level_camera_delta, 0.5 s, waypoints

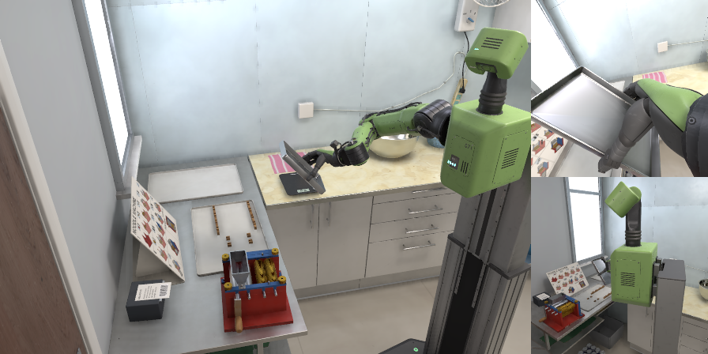R 123 766 1415, -77 63 -4, -7 -2 100, 96, tips 16 -25 117, 21 114 119, 4 112 122, -12 112 119. Base. Camera 1973, -2 49 87, 100 3 0

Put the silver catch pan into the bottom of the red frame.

R501499500500500500500t496509503i500479506m501487502r501489503 B500500662
